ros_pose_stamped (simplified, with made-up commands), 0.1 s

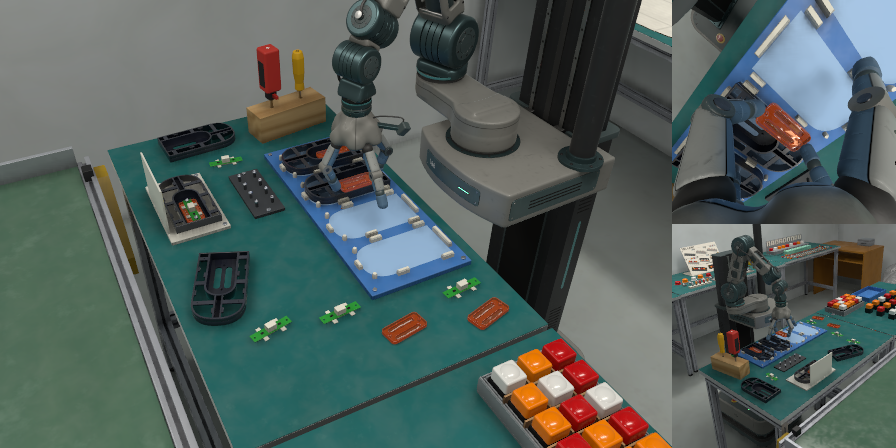R 328 -73 871, -1 0 -100, 100 -3 -1, 74, tips 0 -46 157, 111 0 148, 0 47 158, -111 0 148. Base. Camera 913 941 1675, -37 -69 -62, -88 47 -1
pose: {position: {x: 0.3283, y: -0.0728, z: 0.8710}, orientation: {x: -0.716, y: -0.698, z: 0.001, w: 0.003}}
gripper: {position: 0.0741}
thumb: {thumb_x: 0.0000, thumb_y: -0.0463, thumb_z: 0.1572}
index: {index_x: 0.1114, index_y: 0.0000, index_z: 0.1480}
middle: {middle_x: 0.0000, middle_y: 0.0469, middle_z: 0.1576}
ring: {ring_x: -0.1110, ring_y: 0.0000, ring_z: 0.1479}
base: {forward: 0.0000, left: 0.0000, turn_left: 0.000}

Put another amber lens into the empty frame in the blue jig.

pose: {position: {x: 0.3055, y: -0.1102, z: 0.8710}, orientation: {x: -0.716, y: -0.697, z: 0.035, w: 0.011}}
gripper: {position: 0.0595}
thumb: {thumb_x: 0.0000, thumb_y: -0.0436, thumb_z: 0.1568}
index: {index_x: 0.1113, index_y: 0.0000, index_z: 0.1480}
middle: {middle_x: 0.0000, middle_y: 0.0420, middle_z: 0.1568}
ring: {ring_x: -0.1111, ring_y: 0.0000, ring_z: 0.1478}
